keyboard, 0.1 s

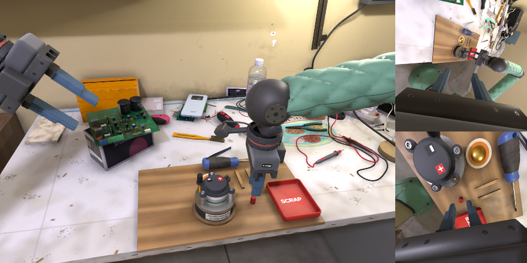R 133 434 430, 0 100 0, 3 0 100, 26. L -195 219 387, 70 71 12, 70 -71 13, 50. Camera 1261, 0 56 83, 100 -1 0

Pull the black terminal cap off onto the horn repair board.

R> a4 r16
